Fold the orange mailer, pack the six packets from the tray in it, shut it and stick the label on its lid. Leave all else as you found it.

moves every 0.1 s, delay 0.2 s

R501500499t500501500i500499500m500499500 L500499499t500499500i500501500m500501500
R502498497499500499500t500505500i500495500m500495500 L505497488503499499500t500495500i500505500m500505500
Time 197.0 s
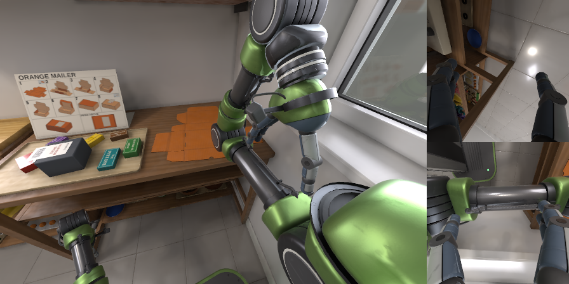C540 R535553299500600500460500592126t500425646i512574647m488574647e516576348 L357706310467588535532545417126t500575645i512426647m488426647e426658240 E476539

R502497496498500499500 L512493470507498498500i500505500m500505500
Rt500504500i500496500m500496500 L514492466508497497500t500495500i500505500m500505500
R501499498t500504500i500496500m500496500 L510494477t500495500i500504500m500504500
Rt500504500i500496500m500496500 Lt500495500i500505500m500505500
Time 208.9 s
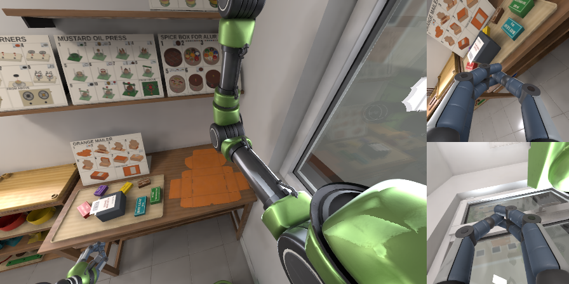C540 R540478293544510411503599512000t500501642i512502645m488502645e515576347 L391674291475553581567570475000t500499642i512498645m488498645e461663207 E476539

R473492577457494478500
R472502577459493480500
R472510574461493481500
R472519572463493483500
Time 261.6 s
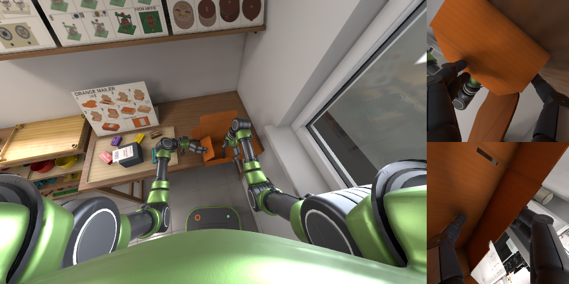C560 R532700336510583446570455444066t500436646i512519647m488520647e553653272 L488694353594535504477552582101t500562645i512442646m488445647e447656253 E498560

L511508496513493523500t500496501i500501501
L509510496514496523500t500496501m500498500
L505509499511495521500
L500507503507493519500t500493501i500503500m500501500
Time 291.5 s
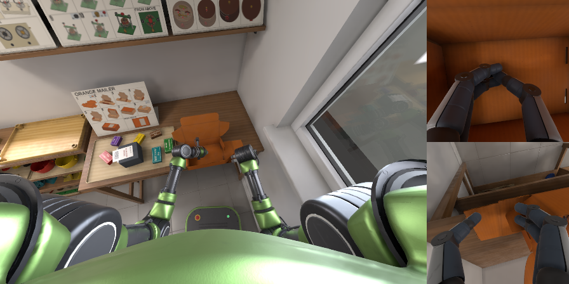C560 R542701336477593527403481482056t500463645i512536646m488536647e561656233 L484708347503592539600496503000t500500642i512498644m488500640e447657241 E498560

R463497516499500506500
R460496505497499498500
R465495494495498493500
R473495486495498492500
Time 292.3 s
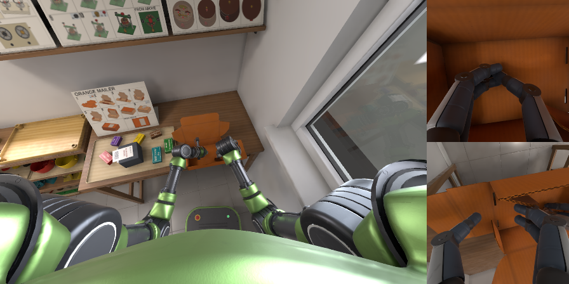C560 R521699340477595521404481482055t500463645i512535646m488536647e556656249 L484708347503592539600496503000t500500642i512498644m488500640e447657240 E498560

R509488509506501499500
R517479513512502498500
R528475509519503497500
R538479500524504496500
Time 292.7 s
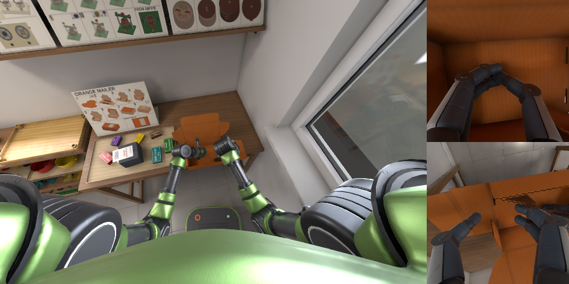C560 R522696340480595524403484482056t500463645i512536646m488536647e556656249 L484708347503592539600495503000t500500642i512498644m488500640e447657240 E498560

R549495490528506497500
R555513484529507498500i500499500
R559525480530508499500
R559529479530508499500
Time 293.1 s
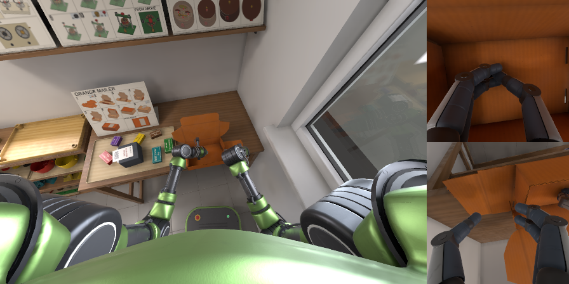C560 R536691340486585552401494484056t500463645i512536646m488536647e563656236 L484708347503592539600495503000t500500642i512498644m488500640e447657240 E498560

R559531478530507500500
R555530479528507500500
R537522485519504500500
R517512492
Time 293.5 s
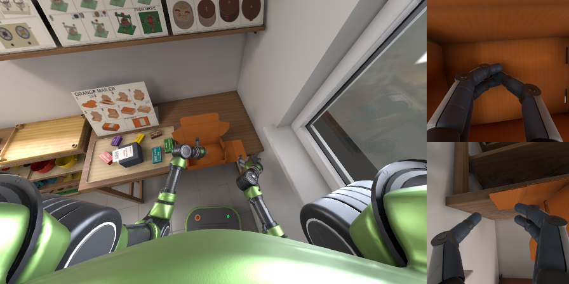C560 R557700334493560580400499492056t500463645i512536646m488536647e571649211 L484708347503592539600496503000t500500642i512498644m488500640e447657241 E498560

hold
hold
hold
hold
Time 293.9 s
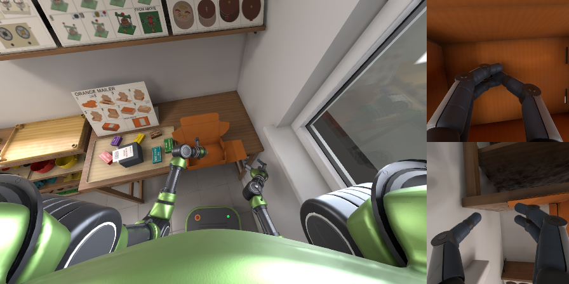C560 R564704331495550587400500495056t500463645i512536646m488536647e568646203 L484708347503592539600496503000t500500642i512498644m488500640e447657241 E498560

hold
hold
R501501502
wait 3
R501524501
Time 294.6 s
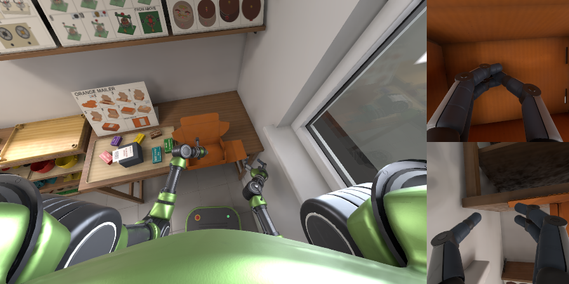C560 R564704331496550587400500495056t500463645i512536646m488536647e568646204 L484708347503592539600496503000t500500642i512498644m488500640e447657241 E498560

R502545503
R501547508
R499532515
R497516520
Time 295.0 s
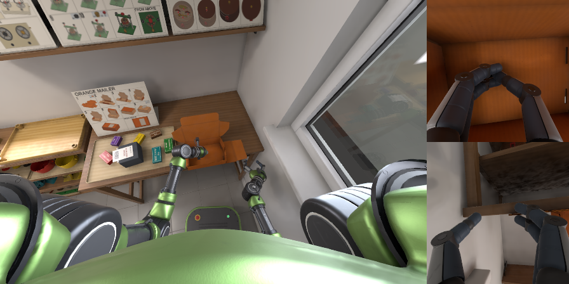C560 R564713332496550587400500495056t500463645i512536646m488536647e567647206 L484708347503592539600496503000t500500642i512498644m488500640e447657241 E498560

R496505523
R496494518
R497485512
R497478506500499501500
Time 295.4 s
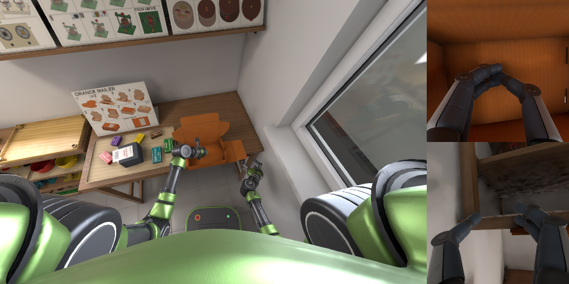C560 R563719339496550587400500495056t500463645i512536646m488536647e565651214 L484708347503592539600496503000t500500642i512498644m488500640e447657241 E498560

R497475504499497503500
R495474505498493506500
R492472507498490509500
R490471508498488511500
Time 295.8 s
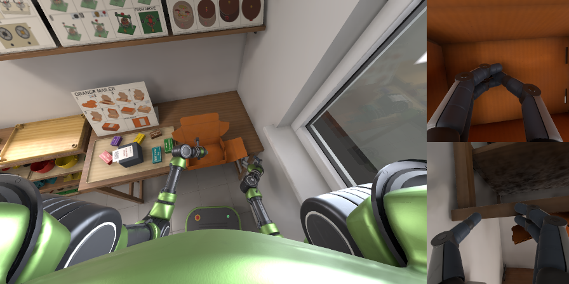C560 R562711341493550586400498493056t500463645i512536646m488536647e565651214 L484708347503592539600496503000t500500642i512498644m488500640e447657241 E498560

R489471508498488511500
R486473506497490512500
R482475504496492513500
R479477502495494514500
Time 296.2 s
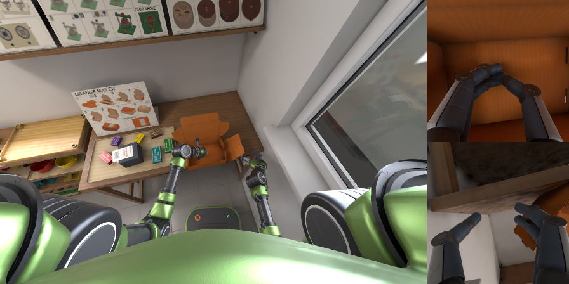C560 R558701343474551582403485479056t500463645i512536646m488536647e560650210 L484708347503592539600496503000t500500642i512498644m488500640e447657241 E498560

R477479502494495514500
R474482501493495514500
R472484501493495514500
R470486500493495514500
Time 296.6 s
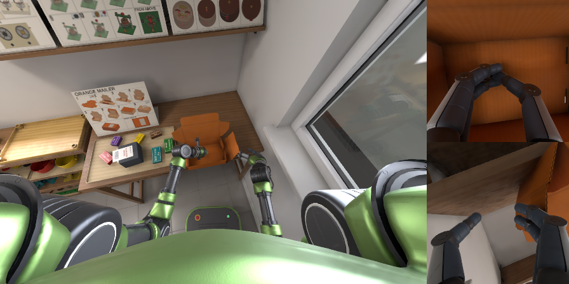C560 R550693344460550577409468474055t500463645i512536646m488535647e559650210 L484708347503592539600496503000t500500642i512498644m488500640e447657241 E498560

R470487500494495512500
R469489501493495506500
R468491502493496499500i500502500
R467494502493496492500
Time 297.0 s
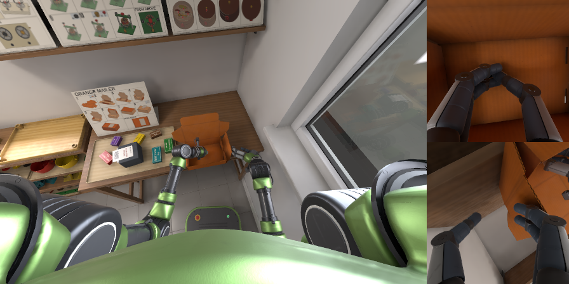C560 R539687343448548570417452472055t500463645i512534646m488536647e560651213 L484708347503592539600496503000t500500642i512498644m488500640e447657241 E498560

R467496503494494488500
R469500506494490483500
R470505510494486478500i500504501
R474511512494483475500
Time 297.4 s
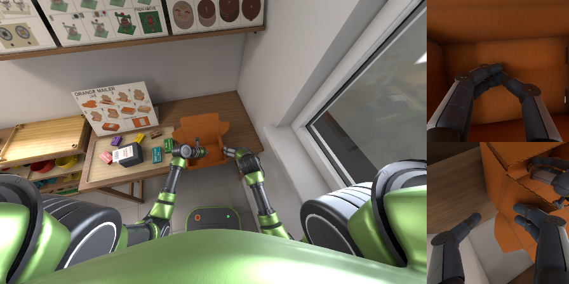C560 R527685344449559563414458470054t500463645i512532646m488536647e565653220 L484708347503592539600496503000t500500642i512498644m488500640e447657241 E498560

R478516513494482474500i500507502
R484521513494482477500i500507502
R490525512493485481500i500506501
R498524507491498492500
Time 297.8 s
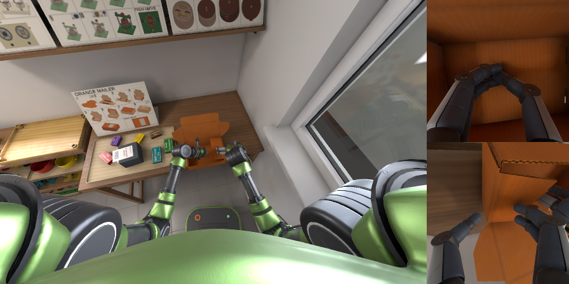C560 R518689347458577548413481454055t500463645i512535647m488536647e563656234 L484708347503592539600496503000t500500642i512498644m488500640e447657241 E498560

R505521501489513502500
R509519497487524508500
R509518497488525508500i500498500
R505518499493515501500i500496500
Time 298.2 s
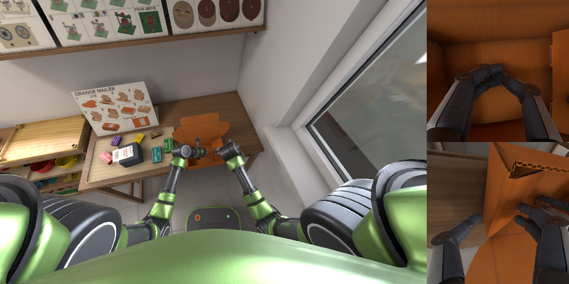C560 R518697349464585538411482457058t500463645i512541647m488536647e559656243 L484708347503592539600495503000t500500642i512498644m488500640e447657240 E498560

R501518501498504494500i500495500
R500513501500498493500i500494500
Ri500493500
Ri500493500
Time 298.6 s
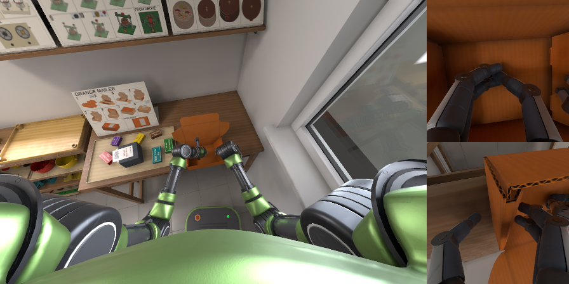C560 R519704348470588537406479474058t500463645i512540647m488536647e557657246 L484708347503592539600495503000t500500642i512498644m488500640e447657240 E498560

hold
Ri500494499
hold
Rt500504500i500498499m500496500
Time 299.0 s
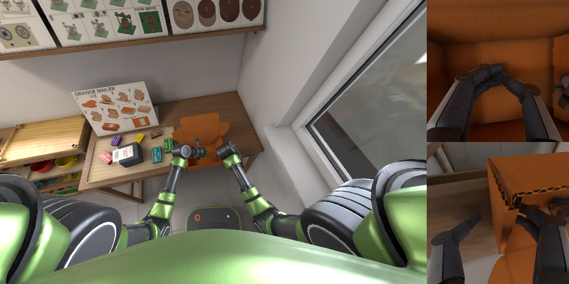C560 R519704348471589536406481473056t500463645i512537647m488536647e557657247 L484708347503592539600495503000t500500642i512498644m488500640e447657240 E498560

Rt500505500i500499500m500495500
Rt500505500i500501500m500495500
Rt500505500m500495500
Rt500505500m500499500
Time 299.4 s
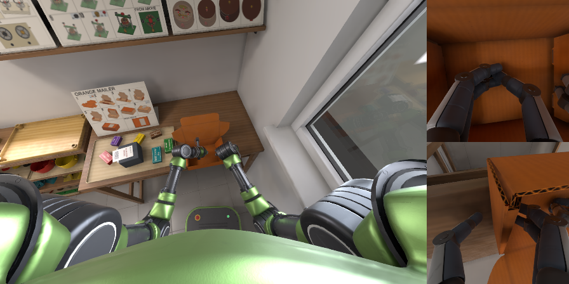C560 R519704348471589537406481473051t500467645i512537647m488533647e557657247 L484708347503592539600495503000t500500642i512498644m488500640e447657240 E498560

Rt500505500
Rt500505500
Rt500505500
Rt500505500
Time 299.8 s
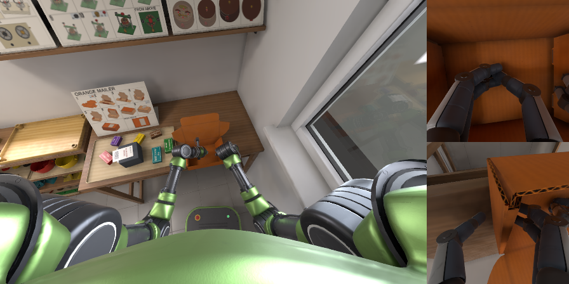C560 R519704348471589537406481473046t500472645i512538647m488532647e557657247 L484708347503592539600495503000t500500642i512498644m488500640e447657240 E498560

Rt500505500
Rt500505500
Rt500505500
Rt500505500
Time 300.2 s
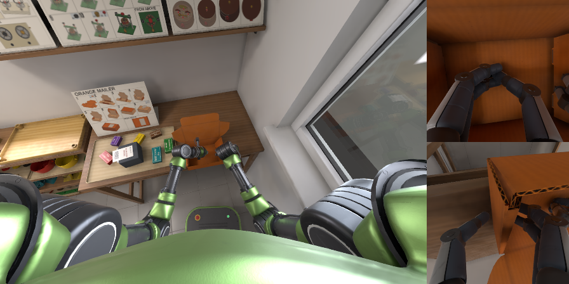C560 R519704348471589537406481473040t500478645i512538647m488532647e557657247 L484708347503592539600495503000t500500642i512498644m488500640e447657240 E498560

Rt500505500
Rt500505500
Rt500505500
R500501500t500505498i500495499m500495499
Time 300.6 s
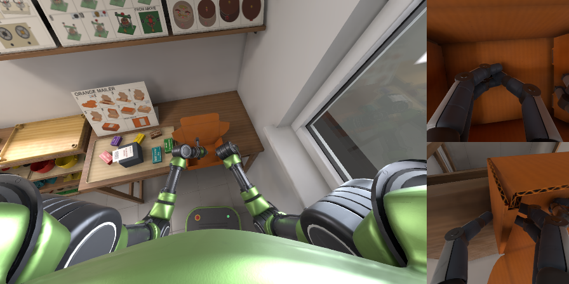C560 R519704348471589537406481473034t500484646i512538647m488532647e557657247 L484708347503592539600495503000t500500642i512498644m488500640e447657240 E498560

Rt500514493i500486498m500486497
Rt500523487i500478495m500478494
Rt500524486i500480496m500479494
R499499500500499501500t500526486i500486497m500483495
R501498500499496507500m500486496
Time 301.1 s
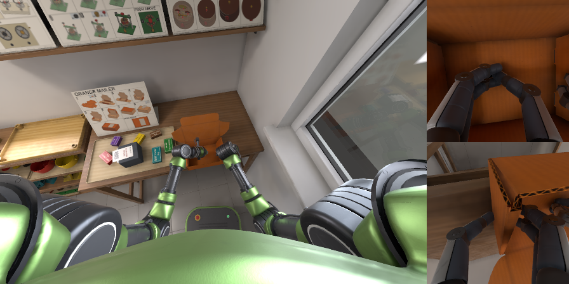C560 R519705348472589537406481473021t500488644i512528645m488524645e557657246 L484708347503592539600496503000t500500642i512498644m488500640e447657240 E498560

R504497501498493513500
R506497501497492518500
R507495502497491519500t500523488i500489497m500484495
R505494502498493515500i500488497m500483495
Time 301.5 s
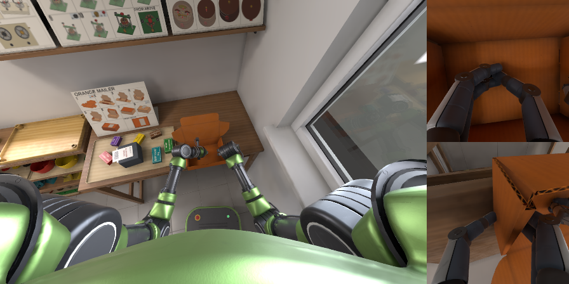C560 R520705348464587534408474470014t500492643i512524645m488521645e558657245 L484708347503592539600496503000t500499642i512498644m488500640e447657240 E498560

R503493502499495511500
Rt500517491i500487496m500483494
R501495501t500518491m500483493
Ri500487495
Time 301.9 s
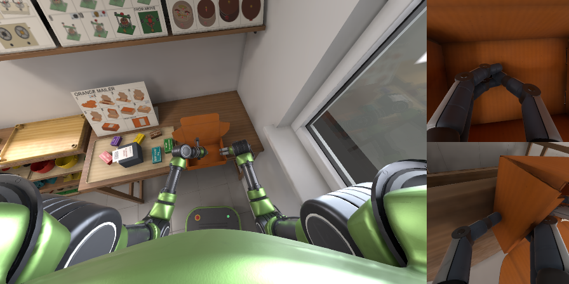C560 R522705348446580527418457463005t500498641i512520645m488519646e558657244 L484708346503592539600496503000t500499642i512498644m488500640e447657240 E498560

hold
hold
R498498499501503494500
R497500499503507486500
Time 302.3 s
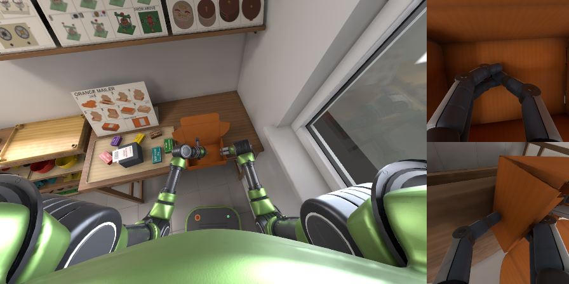C560 R522705349445579527418456463005t500498642i512520645m488519646e558657243 L484708346503592539600495503000t500499642i512498644m488500640e447657240 E498560

R495502498504510480500
R494504498505511478500
R494505498504511478500
R494507499504511478500
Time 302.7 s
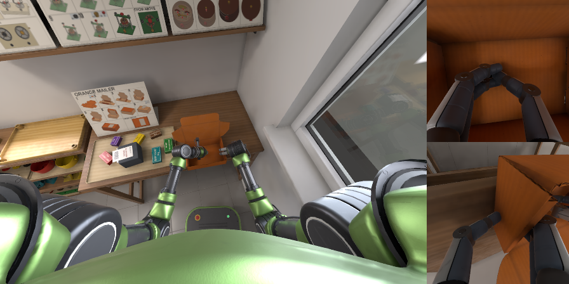C560 R521705349459585533410469468004t500498642i512519644m488518646e558657244 L484708347503592539600496503000t500499642i512498644m488500640e447657240 E498560

R494509499503510478500
R494510499503509479500t500520488
R495512500502506486500
R497513500500502495500
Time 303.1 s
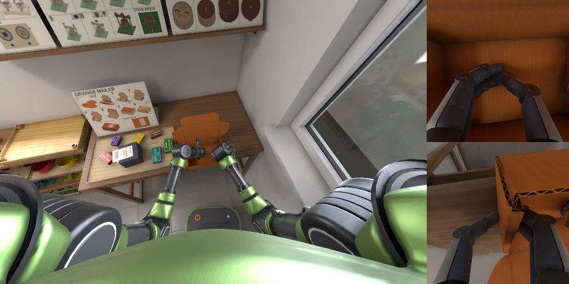C560 R521705349488590542402497480003t500497643i512517643m488517644e555657249 L484708347503592539600496503000t500499642i512498644m488500640e447657241 E498560

R499512501497497507500
R500510501495493514500
R500509501496494512500
hold
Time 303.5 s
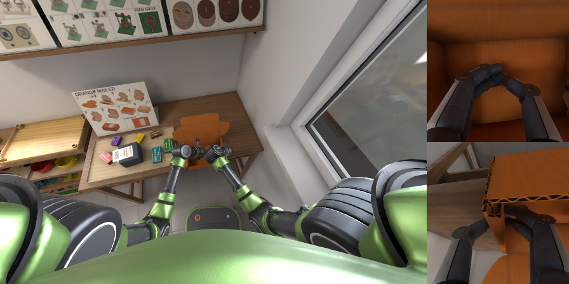C560 R521705349497590544401505484003t500496643i512516642m488516643e554656252 L484708347503592540600496503000t500499642i512498644m488500640e447657241 E498560

R498509500498499502500
hold
hold
R498505504 L500508499
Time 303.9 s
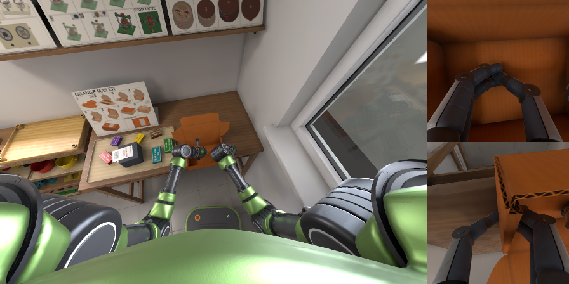C560 R521705349485590541403494479003t500496643i512517643m488516644e555657249 L484708347503592539600496503000t500499642i512498644m488500640e447657241 E498560

R499501509499499499500 L499504503
R496501519499498499500 L497503512499499501500
R494502528499497500500 L494504522500497501500
R492502532499497500500 L493504529500496500500
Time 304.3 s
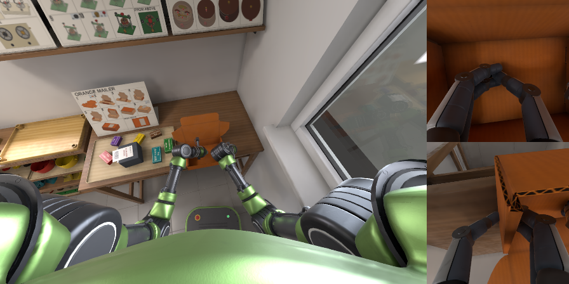C560 R521704350485590541403493478004t500497642i512517643m488517644e555656249 L484707347503592539600496503000t500499642i512498644m488500641e447657241 E498560

R493502530499497500500 L492505530
R496502520 L495505521500498500500
L497504510501499501500
L499504503
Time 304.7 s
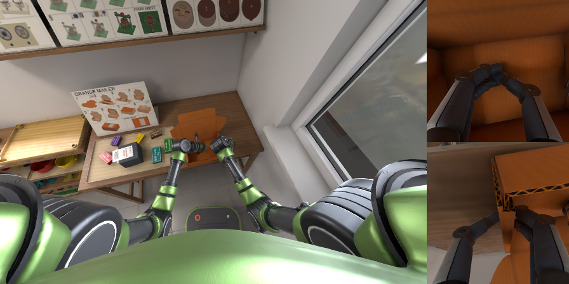C560 R519704360483590540404493474004t500497643i512517643m488518645e551656257 L482707355502592538600495506000t500500642i512499644m488501641e448656248 E498560

hold
hold
R500500500t500515492i500492498m500487496 L500497500
R500498501t500505498i500497500m500495499 L500489500
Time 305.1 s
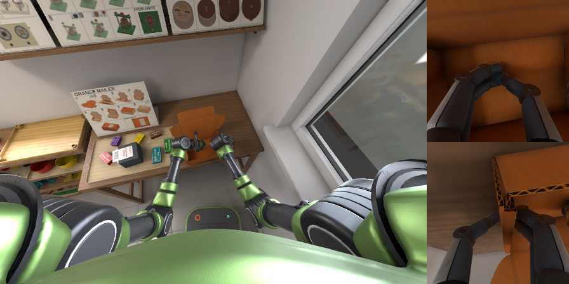C560 R518704363483590539404493473004t500497643i512518644m488518645e550655259 L481707358501592538600496507000t500500642i512499644m488501641e449656250 E498560

Rt500499500i500501500m500501500 L499482500
R501497500t500498500i500502500m500502500 L498475497m500512494
R501493499t500497500i500503500m500503500 L493470490500498500500
R501486498t500496500i500504500m500504500 L489465484500497500500
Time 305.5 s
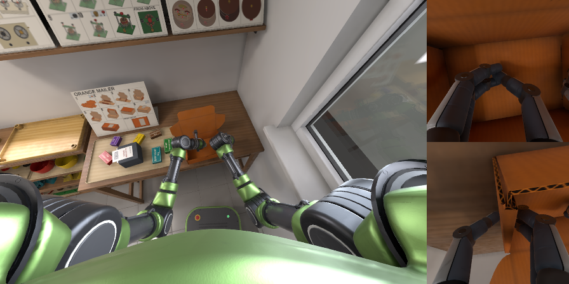C561 R518704362483591539404493474006t500496643i512519644m488519645e550655259 L481704358501592539600496507000t500499642i512498644m488501642e449656249 E498560

R500473498t500477501i500514501m500513500 L485463481500496500500
R501463499t500473502i500520502m500519501 L483465481500497500500
R502460502499500501500t500476502i500516502m500514501 L477472485500497500500
R506466505497499504500t500487501i500507501m500506501 L470480488
